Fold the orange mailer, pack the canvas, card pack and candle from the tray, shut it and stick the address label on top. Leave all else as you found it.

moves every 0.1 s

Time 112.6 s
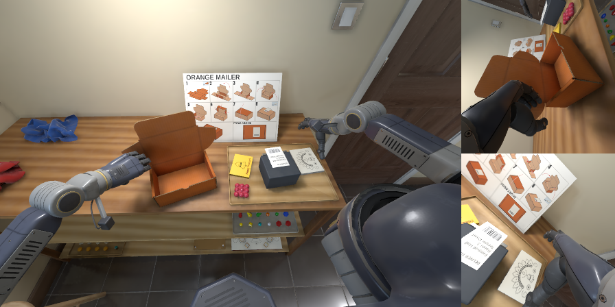C549 R576626369499600500482500598096t515466608i521628609m504628610r487628606l471621588e617567274 L420626337478579558421520442032t515477624i521430625m504430626r488429622l473427609e383603223 E479549

R508537500e498519500 L483495490497484482500
R499525499e498516501 L484496492495485482500
R498508499e499504502 L485496493494485482500
L485497494493486482500
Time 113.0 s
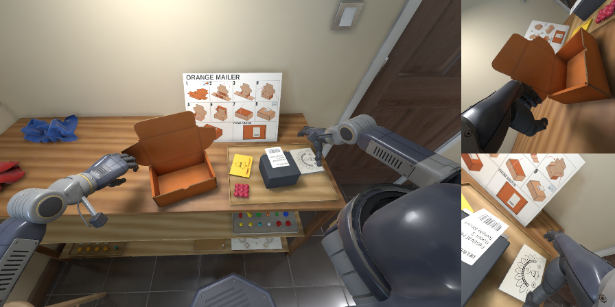C549 R577635369500600500482500598096t515466608i521628609m504628610r487628606l471621588e617572274 L414625333489587547444534424032t515477624i521430625m504430626r488429622l473427609e387607217 E479549

L486498495491487482500
L487499497490488482500
L487500498490488482500
L488500498490489482500
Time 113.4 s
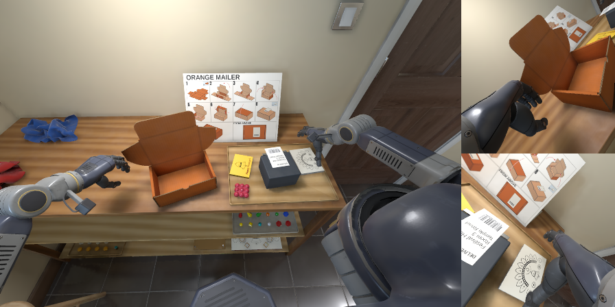C549 R577635369500600500482500598096t515466608i521628609m504628610r487628606l471621588e617572274 L409625332504594535466534412032t515477624i521430625m504430626r488429622l473427609e387608218 E479549

R500499499 L488500498490489481500
L487500498490489481500e495494505
L487500498490489481500
L488501498489489482500
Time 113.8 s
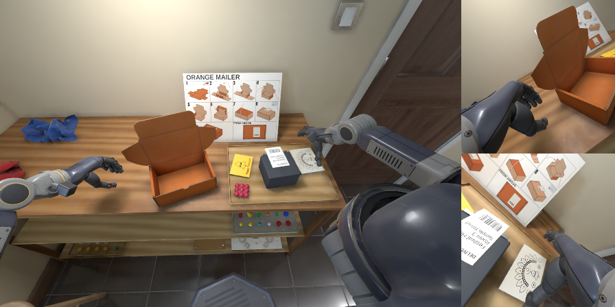C549 R577635369500600500482500598096t515466608i521628609m504628610r487628606l471622588e617572274 L404625331530593521493524403032t515477624i521430625m504430626r488429622l473427609e385606220 E479549

L489501498490490483500
L493500499494494489500
hold
hold
L500500498
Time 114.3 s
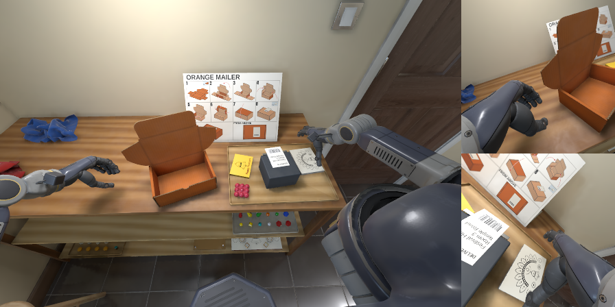C549 R577635369500600500482500598096t515466608i521628609m504628610r487628606l470622587e617572274 L403625331541590517503517402032t515477624i521430625m504430626r488429622l473427609e385605221 E479549

hold
R500506499
R500518500
R500526500
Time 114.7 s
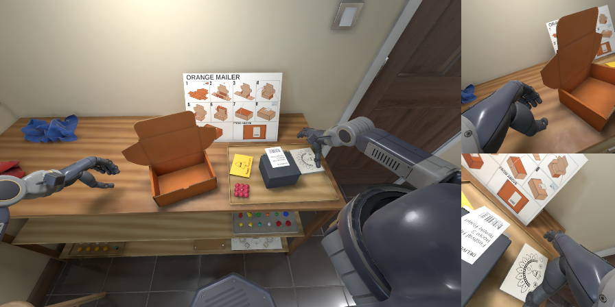C549 R577639369500600500482500598096t515466608i521628609m504628610r487628606l470622587e616574274 L403625330540590517503517402032t515477624i521430625m504430626r488429622l473427609e385605221 E479549

R501527500
R501523500e497511502
R500518499e497508503
R500514499e498507501
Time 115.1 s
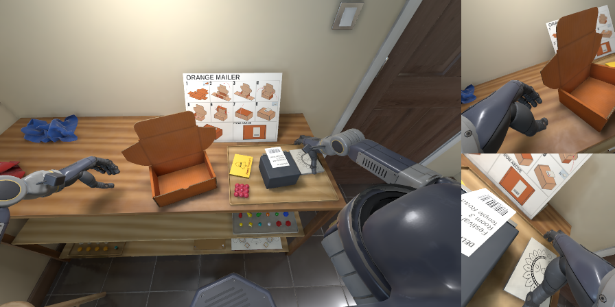C549 R577649370500600500482500598096t515466608i521628609m504628610r487628606l470622587e615580275 L403625330540590517503517402032t515477624i521430625m504430626r488429622l473427609e385605221 E479549

R500513499e498508501
R500510499e498506501
Re499503501
hold
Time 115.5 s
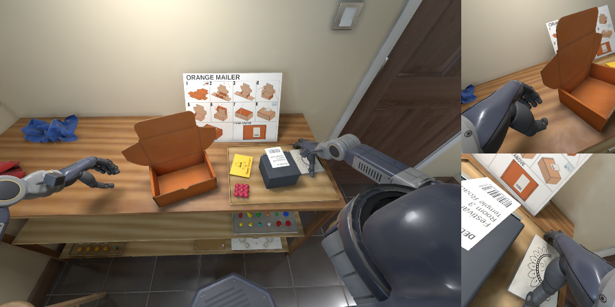C549 R577654370500600500482500598096t515466608i521628609m504628610r487628606l470622587e614582275 L403625330540590517503517402032t515477624i521430625m504430626r488429622l473427609e385605221 E479549

hold
hold
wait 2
R500498500
hold
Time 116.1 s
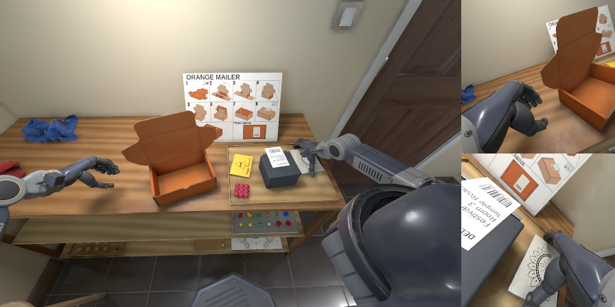C549 R577653370500600500482500598096t515466608i521628609m504628610r487628606l470622587e614582275 L403625330540590517503517402032t515477624i521430625m504430626r488429622l473427609e385605221 E479549

hold
hold
Rt500504505i500491507m500491507r500492507l501492508
Rt500510508i500487509m500488509r500489509l502489511
Rt500510508i500487509m500488509r500488509l501489510
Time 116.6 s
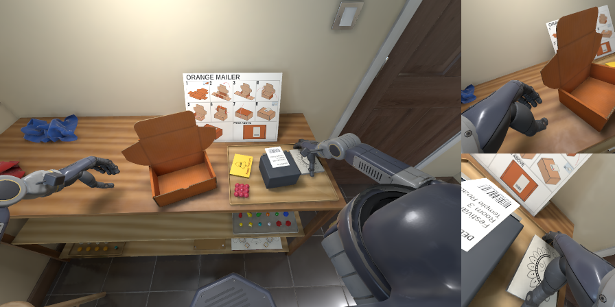C549 R577653370500600500482500598096t515470612i521620615m504622616r487622612l472615594e614582275 L403625330540590517503517402032t515477624i521430625m504430626r488429622l473427609e385605221 E479549

Rt500505505i500496504m500496503r500495504l500499501
R501501498500501500500t500500499i500500499m500500498
R501502498r500499500
Rt500504501i500495502m500497501r500497501l500497502
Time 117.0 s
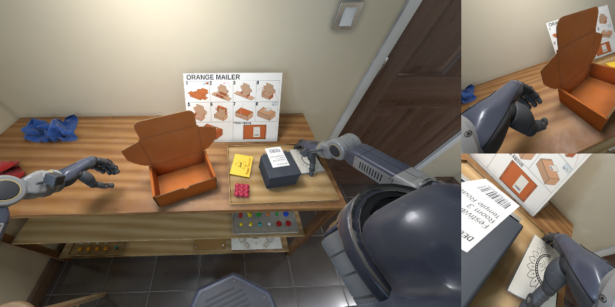C549 R577653370500600501483500599096t515472614i521619616m504620616r487618616l472613596e614582275 L403625330540590517503517402032t515477624i521430625m504430626r488429622l473427609e385605221 E479549

Rt500505503i500494503m500495503
Rt501506503r500498501
Rt500506503i500493503m500494503l500499501
Rt499506503i500492504r500497501l500499501
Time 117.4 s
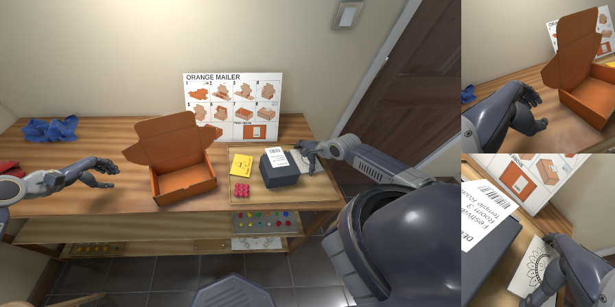C549 R577652370500600501483499599096t516475616i521618617m504619618r487617616l472610598e614582275 L403625330540590517503517402032t515477624i521430625m504430626r488429622l473427609e385605221 E479549

Rt498506502i500491504m500494502
R500499498t498507502i500490504
R500494498
R500483499t498507502i500488505m500493502r501495502
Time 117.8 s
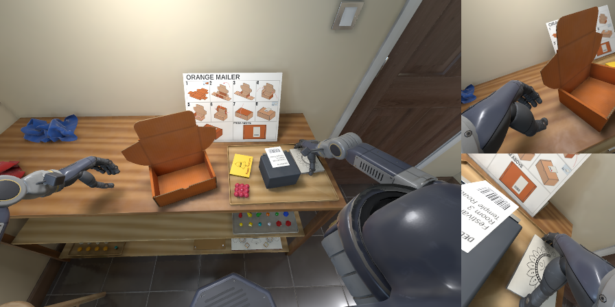C549 R577651370500600500483500599096t516478617i521619616m504618618r487618615l472609599e614582275 L403625330540590517503517402032t515477624i521430625m504430626r488429622l473427609e385605221 E479549

R500468500e505479501 L500499499
R500458499t497508503i499486506r501494502
R499455499t496508503i499485506m501492502
R495457498500498500500t496509503
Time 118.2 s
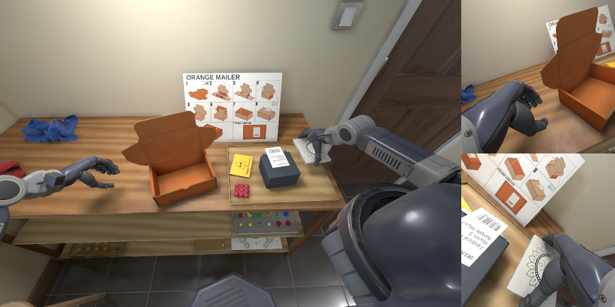C549 R577634370500600500483500599096t516477617i521618617m504618618r488617615l472609599e617573274 L403625330540590517503517402032t515477624i521430625m504430626r488429622l473427609e385605221 E479549

R487459497500494500500e502478503
R473467495500488500500e500481508
R457478492500481500500e497492514
R446488490499476500500e495500520
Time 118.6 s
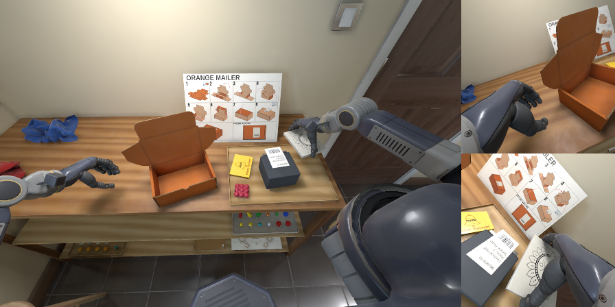C549 R566622368500600500466500594096t515477617i521618617m504618618r488617615l472609599e617566277 L403626331540590517503517402032t515477624i521430625m504430626r488429622l473427609e385605221 E479549

R440495489499474500500e492503527
R439499489500473500500e489504531
R440500489500473501500e487506532
R440500489500473501500t496509503i500485506m500492503r501493503e483508535
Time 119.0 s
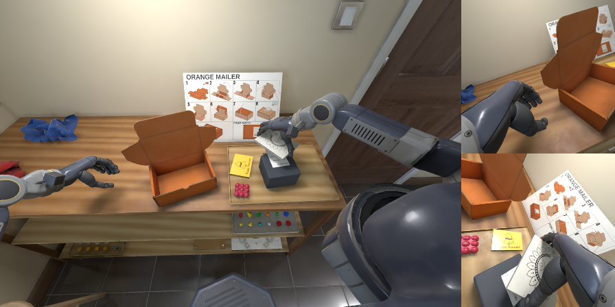C549 R536621363500600500428500570096t515477617i521618617m504618618r488617615l472609599e612567290 L403625330540590517503517402032t515477624i521430625m504430626r488429622l473427609e385605221 E479549

R439500489500473501500e479507538
R439501488500474500500e475505540
R440501487500474500500e470507540
R441500485500475500500e467507538
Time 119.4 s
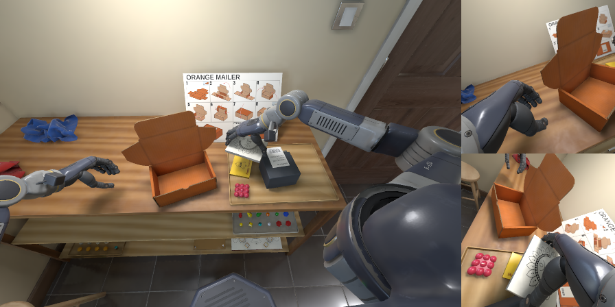C549 R510622358501600500407501536096t515477617i521618617m504617619r488617616l472609599e602570307 L403625330540590517503517402032t515477624i521430625m504430626r488429622l473427609e385605221 E479549

R442500484501476501500t497508503r500492503e465506535
R443501482500477501500e460506534
R443501481500477500500e456505532
R444501480500477500500e453504529
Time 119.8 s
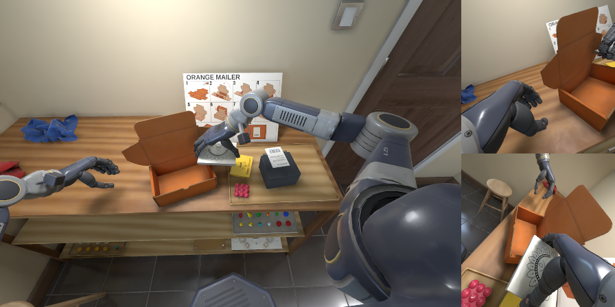C549 R485623350501600500400501500096t515476617i521617618m504617619r488616616l472609599e584572321 L403625330540590517503517402032t515477624i521430625m504430626r488429622l473427609e385605221 E479549

R445500480500478501500e450505525
R447501480500479501500e450506520
R451502481501480501500e449505516
R461508485501484500500e457506510
